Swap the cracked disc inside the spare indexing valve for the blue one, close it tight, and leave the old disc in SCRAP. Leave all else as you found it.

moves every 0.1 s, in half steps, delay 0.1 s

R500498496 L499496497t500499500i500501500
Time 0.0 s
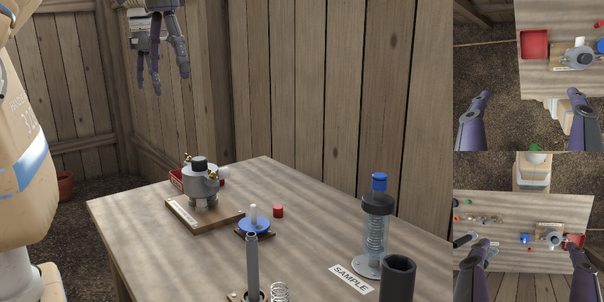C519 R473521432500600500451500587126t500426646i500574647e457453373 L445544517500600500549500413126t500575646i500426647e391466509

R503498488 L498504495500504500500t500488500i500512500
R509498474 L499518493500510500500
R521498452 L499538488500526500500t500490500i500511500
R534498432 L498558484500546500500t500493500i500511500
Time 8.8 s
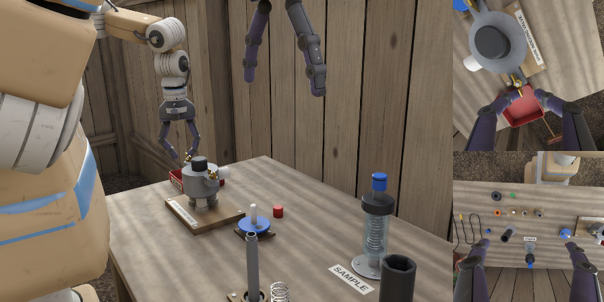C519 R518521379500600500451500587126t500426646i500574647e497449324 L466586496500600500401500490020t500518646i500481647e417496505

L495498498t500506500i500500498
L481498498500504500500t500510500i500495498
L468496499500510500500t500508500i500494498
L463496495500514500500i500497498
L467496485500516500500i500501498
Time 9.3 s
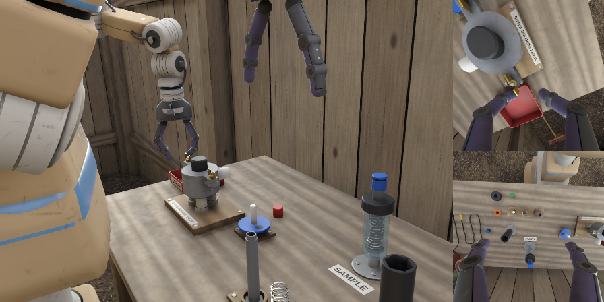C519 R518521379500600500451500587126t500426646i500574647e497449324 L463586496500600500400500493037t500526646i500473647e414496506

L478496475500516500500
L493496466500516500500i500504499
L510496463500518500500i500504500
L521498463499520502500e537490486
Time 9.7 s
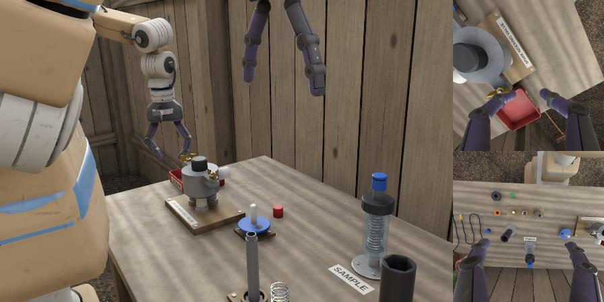C519 R517521379500600500451500587126t500426646i500574647e497449324 L459586493501600500400501504039t500527646i500472645e411496507

L530498472499520502500
L537498486500518500500i500497502
L538498499500518500500i500495502
L530498511500518500500i500493503
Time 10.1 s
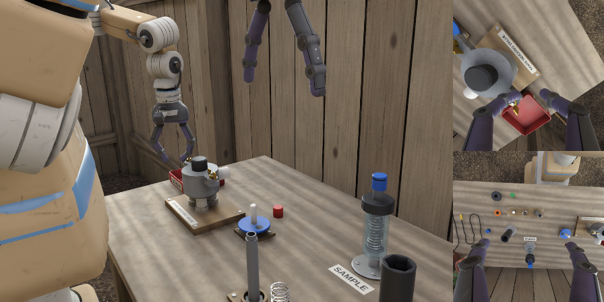C519 R518521379500600500451500587126t500426646i500574647e497449324 L463585488500600500401500515031t500527646i500479644e418494505

L518498523500518500500i500493502
L509498534501518498500
L501496538501518498500i500496501
L495496537501516498500
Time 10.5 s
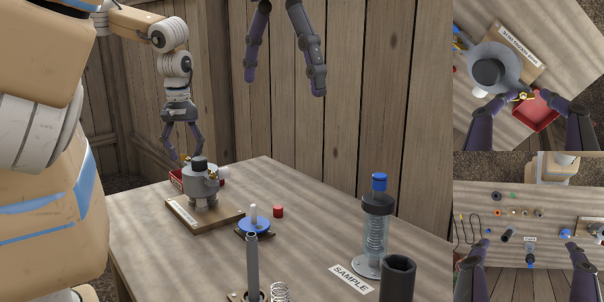C519 R518521379500600500451500587126t500426646i500574647e497449324 L468586492500600500405500530037t500527646i500473647e420494504

L485498533502516501500i500499500
L476498529502516501500i500502499
L470496518500516500500i500504499
L466496507500518500500i500507499
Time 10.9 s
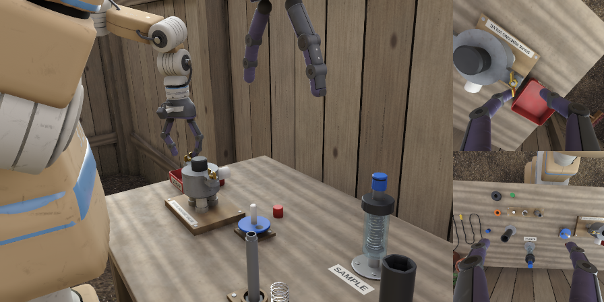C519 R518521379500600500451500587126t500426646i500574647e497449324 L466586499500600500409500541044t500527646i500466648e417494505

L470496489502518501500i500508498
L477496472502516501500i500509498
L487496464500516500500i500509498
L496498459499518502500i500507499
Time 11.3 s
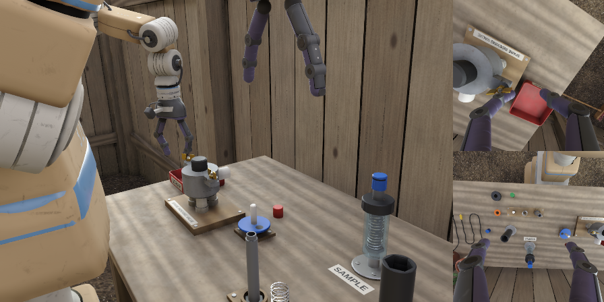C519 R518521379500600500451500587126t500426646i500574647e497449324 L461585499500600501415500552039t500527646i500471647e412494507

L509498460499520502500e526494490
L522498464500520500500i500498501e535490485
L530498476500518500500i500495502
L534498487500518500500i500492502
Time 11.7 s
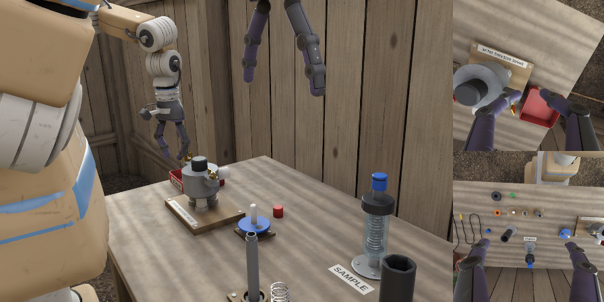C519 R517521379500600500451500587126t500426646i500574647e497449324 L461585493500600500421500561029t500527646i500481645e415493505

L531498503500518500500i500491502
L529498519500518500500i500491502
L522498529500518500500i500493501
L519496532501518498500i500494501
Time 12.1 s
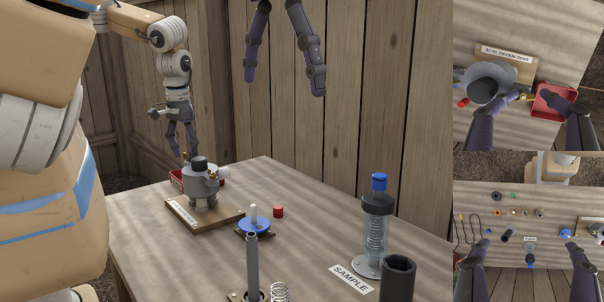C519 R518521379500600500451500587126t500426646i500574647e497449324 L468585493499600500431500572035t500527646i500475646e421492503

L509496534501516498500
L497496536501516498500
L485496533502516501500i500503499
L477496527502518501500i500506499
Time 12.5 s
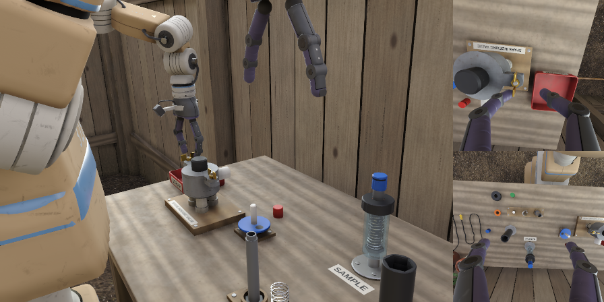C519 R518521379500600500451500587126t500426646i500574647e497449324 L471585500500600500440501580044t500527646i500466648e421493503

L472498509500518500500i500508499
L469498491500518500500i500510499
L468496477500516500500i500510498
L474496471502516501500i500508498
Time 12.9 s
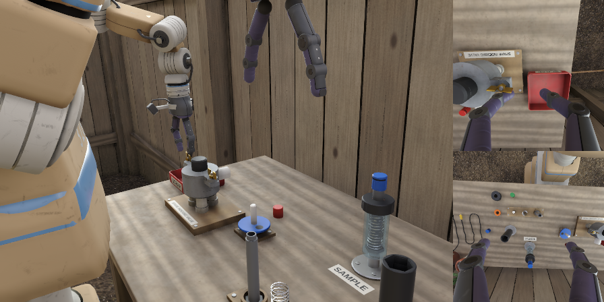C519 R518521379500600500451500587126t500426646i500574647e497449324 L467585503500600500450501586043t500527646i500468647e417492505

L482498461501518503500i500504499
L497500457500520500500i500499501e517490490
L511500459500520500500i500496502e528492486
L522500466500518500500i500493502
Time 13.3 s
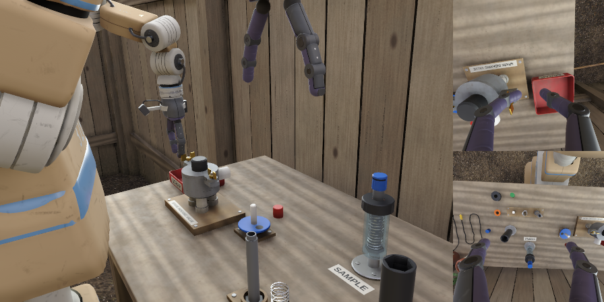C519 R517521379500600500451500587126t500426646i500574647e497449324 L463585497500600500462500592029t500527646i500481644e415491505

L530498482500518500500i500492502
L533496499500518500500i500492502
L535496511500518500500i500493501e531512490
L535496515500518500500i500494501e531514490
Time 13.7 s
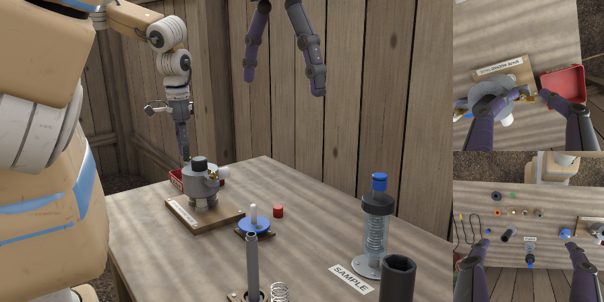C519 R518521379500600500451500587126t500426646i500574647e497449324 L469585494500600500474500597035t500527646i500476646e421490502

L530496522500516500500e526514492
L520496529501516498500e518508493
L510496533501516498500i500503499e509502495
L498496534503518499500i500505499
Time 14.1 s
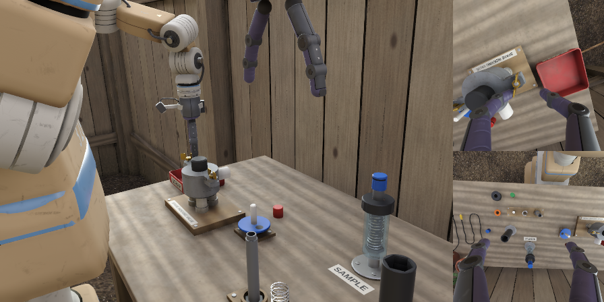C519 R518521379500600500451500587126t500426646i500574647e497449324 L474585498499600499485501599043t500527646i500467648e425493501

L485496524503518499500i500507499
L473498512500516500500i500508498
L465498500500516500500i500509498e473508517
L463498490500518500500i500509498e473510517
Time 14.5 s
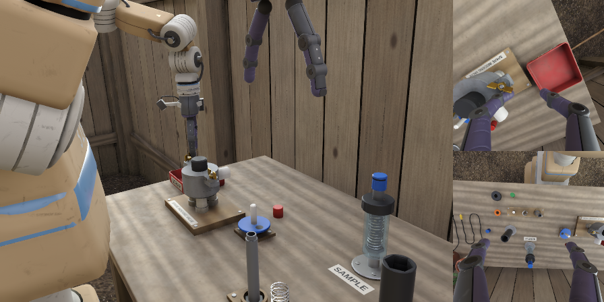C519 R518521379500600500451500587126t500426646i500574647e497449324 L473585504500600500499500600042t500527646i500468647e423492502

L464498478502518501500
L475498467500518500500i500502500
L490498463500518500500i500499501
L504496462500518500500i500497501
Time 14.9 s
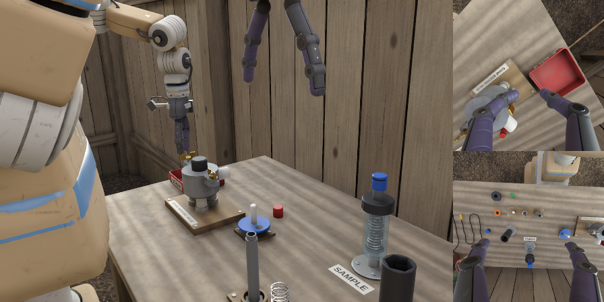C519 R517521379500600500451500587126t500426646i500574647e497449324 L467585500500600500512500599034t500527646i500477645e417493504

L516496468500518500500
L525498478499518502500
L531498490499516502500
L533496495500516500500i500499500
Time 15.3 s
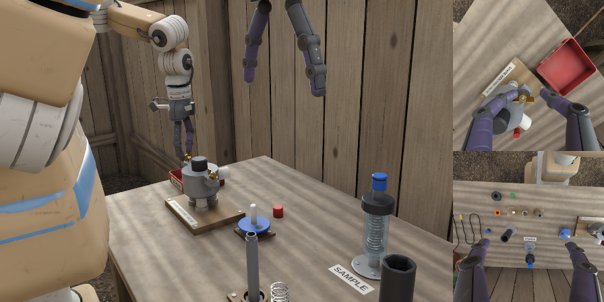C519 R518521379500600500451500587126t500426646i500574647e497449324 L469585495500600500523500597036t500527646i500474646e421492503

L528496501501514498500
L521494503501512498500
L502488486
L486482468
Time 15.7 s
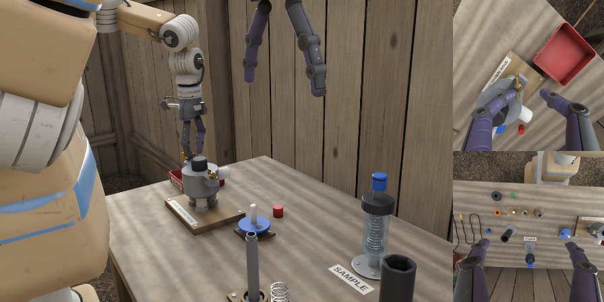C519 R518521379500600500451500587126t500426646i500574647e497449324 L476585495500600500534500594037t500527646i500474646e426492500

L486486472
L493492486
hold
hold
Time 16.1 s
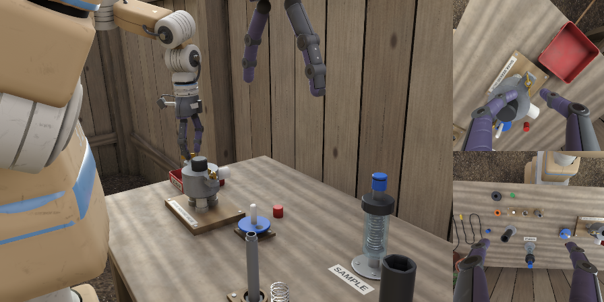C519 R518521379500600500451500587126t500426646i500574647e497449324 L474583491500600500535500594037t500527646i500473646e425491500

hold
hold
L496498498
L496500498
hold
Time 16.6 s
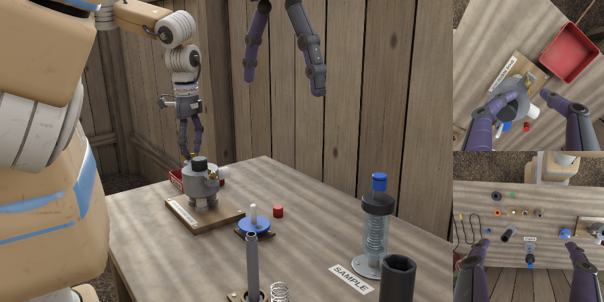C519 R518521379500600500451500587126t500426646i500574647e497449324 L474583491500600500535500594037t500527646i500473646e425491500

L499498497
hold
hold
L499500497500496500500t500495500i500504500
L499502497500492500500
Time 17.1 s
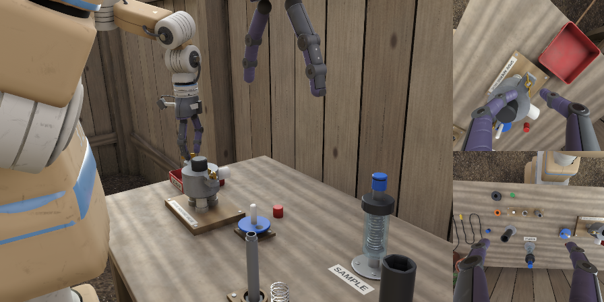C519 R518521379500600500451500587126t500426646i500574647e497449324 L474583491500600500535500594037t500527646i500474646e425491500

L500504500500490500500t500495500i500504500
L500504500500490500500t500495500i500504500
L499504497t500495500i500504500
L499502497t500495500i500504500
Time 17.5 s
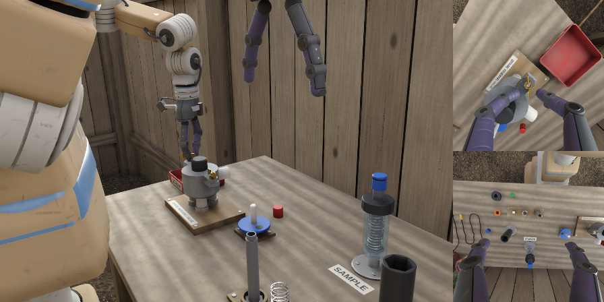C519 R518521379500600500451500587126t500426646i500574647e497449324 L474585491500600500528500596025t500520646i500479646e425492500

L499500497t500495500i500504500
Lt500495500i500504500
Lt500495500i500504500
Lt500495500i500504500
